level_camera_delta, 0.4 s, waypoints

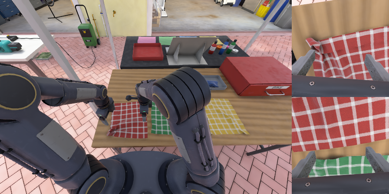R -10 611 356, 0 100 0, -1 0 100, 99. L -220 592 321, 0 100 0, 20 0 98, 98. Base. Head 0 52. Camera 693, 0 78 62, 100 0 0

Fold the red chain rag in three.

R497500523500500500500 L504500508500478500500 B500500500
